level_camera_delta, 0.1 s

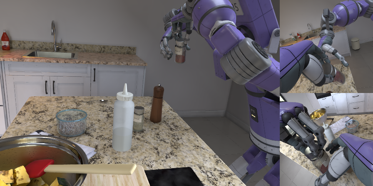R 178 106 988, 55 60 -58, -83 27 -49, 82, tips 15 -2 125, 21 95 126, 4 95 125, -12 94 122. L 181 58 959, 13 93 34, 47 24 -85, 32, tips 14 -23 124, 24 -69 125, 6 -72 125, -10 -43 55. Camera 1353, 2 30 95, 100 -8 0

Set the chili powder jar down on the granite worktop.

R500500500500500500514t500491499i502508500m501509500r502452470 L500500500500500500485t505458482i497523492m500522492r500500500
